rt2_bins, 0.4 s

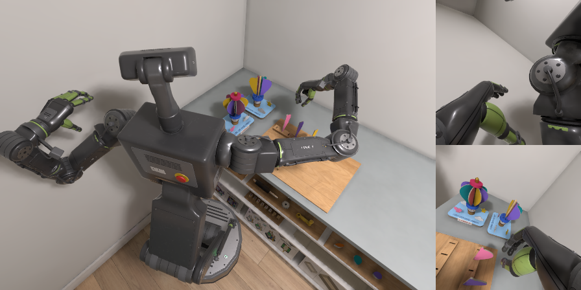R 507 -370 188, -10 13 -99, 61 79 4, 10, tips 15 34 124, 24 59 126, 6 59 125, -10 40 66, -22 39 60. L 10 342 374, 69 14 -71, -73 17 -66, 96, tips 15 12 123, 21 -106 124, 4 -106 125, -13 -107 122, -28 -104 102. Base. Camera -345 -292 879, 57 23 -79, 33 -94 -4

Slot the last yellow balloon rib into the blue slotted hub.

0 85 71 111 127 133 163 227 128 128 128 128 128 128 128 128 128 128 128 128 128 128 128 128 128 128 128 128 128 0 128 128 128 128 128 128 128 128 128 128 128 128 128 128 128 128 128 128
